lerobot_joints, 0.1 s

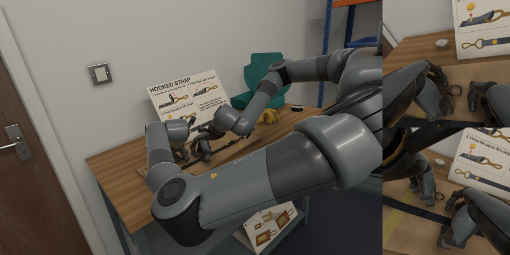R joints 74 45 -89 116 36 -79 132, 554 9 8, 9 28 -96, 89 -46 -5, 19, tips 17 22 108, 26 71 109, 6 43 75, -13 41 66. L joints 52 47 -50 86 -122 56 -122, 625 41 7, -8 -40 -91, -99 -6 11, 7, tips 18 -29 107, 25 -62 108, 6 -44 75, -13 -40 67. Torso joints 587. Base. Camera 104 580 456, 59 -71 -39, -80 -58 -14
{"right_j1.pos": 73.7, "right_j2.pos": 44.8, "right_j3.pos": -89.3, "right_j4.pos": 116.0, "right_j5.pos": 36.3, "right_j6.pos": -78.7, "right_j7.pos": 131.6, "right_grip.pos": 20, "right_thumb_x.pos": 17.2, "right_thumb_y.pos": 21.9, "right_thumb_z.pos": 107.6, "right_index_x.pos": 26.2, "right_index_y.pos": 71.1, "right_index_z.pos": 108.8, "right_middle_x.pos": 5.6, "right_middle_y.pos": 43.4, "right_middle_z.pos": 75.1, "right_ring_x.pos": -13.1, "right_ring_y.pos": 40.6, "right_ring_z.pos": 66.4, "left_j1.pos": 52.2, "left_j2.pos": 47.1, "left_j3.pos": -49.9, "left_j4.pos": 86.4, "left_j5.pos": -121.5, "left_j6.pos": 56.4, "left_j7.pos": -122.4, "left_grip.pos": 8, "left_thumb_x.pos": 17.7, "left_thumb_y.pos": -29.1, "left_thumb_z.pos": 107.5, "left_index_x.pos": 25.3, "left_index_y.pos": -62.0, "left_index_z.pos": 108.4, "left_middle_x.pos": 5.6, "left_middle_y.pos": -43.9, "left_middle_z.pos": 74.8, "left_ring_x.pos": -13.1, "left_ring_y.pos": -40.3, "left_ring_z.pos": 66.6, "t1.pos": 587.3, "forward.pos": 0.0, "left.pos": 0.0, "turn_left.pos": 0.0}

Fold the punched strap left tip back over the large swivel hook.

{"right_j1.pos": 73.6, "right_j2.pos": 44.7, "right_j3.pos": -89.4, "right_j4.pos": 115.9, "right_j5.pos": 36.1, "right_j6.pos": -78.5, "right_j7.pos": 131.7, "right_grip.pos": 20, "right_thumb_x.pos": 17.2, "right_thumb_y.pos": 22.2, "right_thumb_z.pos": 107.5, "right_index_x.pos": 26.3, "right_index_y.pos": 71.1, "right_index_z.pos": 108.8, "right_middle_x.pos": 5.6, "right_middle_y.pos": 43.4, "right_middle_z.pos": 74.3, "right_ring_x.pos": -13.2, "right_ring_y.pos": 40.6, "right_ring_z.pos": 66.5, "left_j1.pos": 52.2, "left_j2.pos": 46.9, "left_j3.pos": -50.1, "left_j4.pos": 86.0, "left_j5.pos": -121.6, "left_j6.pos": 56.2, "left_j7.pos": -122.5, "left_grip.pos": 9, "left_thumb_x.pos": 17.6, "left_thumb_y.pos": -29.5, "left_thumb_z.pos": 107.7, "left_index_x.pos": 25.4, "left_index_y.pos": -64.2, "left_index_z.pos": 109.4, "left_middle_x.pos": 5.6, "left_middle_y.pos": -43.9, "left_middle_z.pos": 75.0, "left_ring_x.pos": -13.1, "left_ring_y.pos": -40.3, "left_ring_z.pos": 66.8, "t1.pos": 587.3, "forward.pos": -0.1, "left.pos": 0.0, "turn_left.pos": 0.0}
